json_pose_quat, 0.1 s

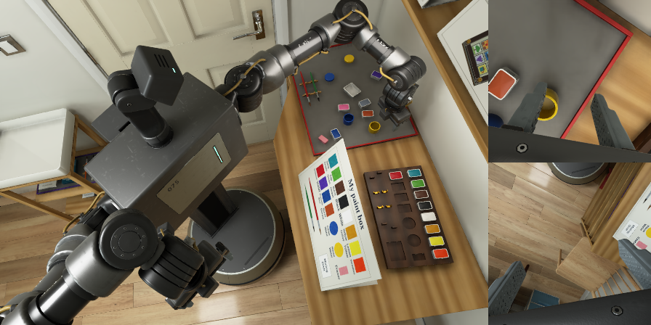R 354 -154 491, 0 0 -100, 0 100 0, 110. L 376 648 77, 5 12 -99, 92 -38 0, 53. Base. Camera 533 -77 1178, -39 21 -90, 73 67 -16
{"right": {"position": [0.354, -0.154, 0.491], "rotation": [0.000, 0.000, 1.000, 0.001], "gripper": 0.110}, "left": {"position": [0.376, 0.648, 0.077], "rotation": [0.035, -0.830, -0.555, -0.052], "gripper": 0.053}, "base": [0.000, 0.000, 0.000]}

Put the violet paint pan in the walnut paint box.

{"right": {"position": [0.354, -0.154, 0.490]}, "left": {"position": [0.340, 0.690, 0.077], "rotation": [0.051, -0.798, -0.596, -0.065]}}
